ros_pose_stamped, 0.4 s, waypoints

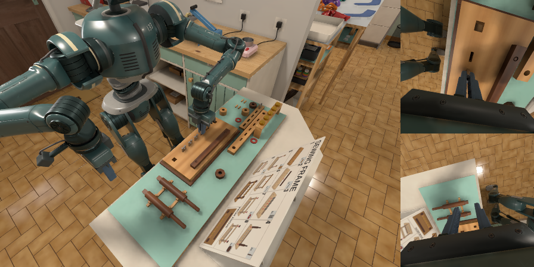R 372 -370 242, 0 0 -100, -100 0 0, 34. L 380 40 69, 0 0 -100, 100 0 0, 5. Base. Camera 762 -433 712, -43 52 -74, 78 62 -2
right_pose: {position: {x: 0.3724, y: -0.3699, z: 0.2419}, orientation: {x: -0.706, y: 0.708, z: -0.002, w: 0.000}}
right_gripper: {position: 0.0340}
left_pose: {position: {x: 0.3798, y: 0.0400, z: 0.0693}, orientation: {x: -0.708, y: -0.706, z: -0.002, w: 0.001}}
left_gripper: {position: 0.0054}
base: {forward: 0.0000, left: 0.0000, turn_left: 0.000}

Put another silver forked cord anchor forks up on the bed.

right_pose: {position: {x: 0.3724, y: -0.3697, z: 0.2421}, orientation: {x: -0.706, y: 0.708, z: -0.002, w: 0.000}}
left_pose: {position: {x: 0.3798, y: 0.0399, z: 0.0633}, orientation: {x: -0.708, y: -0.706, z: -0.002, w: 0.000}}
left_gripper: {position: 0.0004}
base: {forward: -0.0003, left: -0.0001, turn_left: 0.000}
